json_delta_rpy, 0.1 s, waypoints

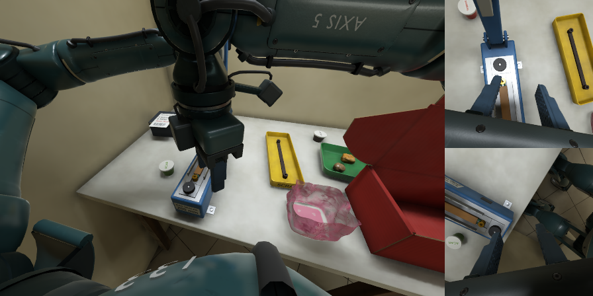R 273 84 201, 0 0 -100, -74 -67 0, 49. L 510 127 189, 44 -16 -88, -35 -94 0, 50. Base. Head 14 40. Camera 112 21 402, 74 19 -64, 25 -97 0

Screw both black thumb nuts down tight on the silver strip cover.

{"done": true}
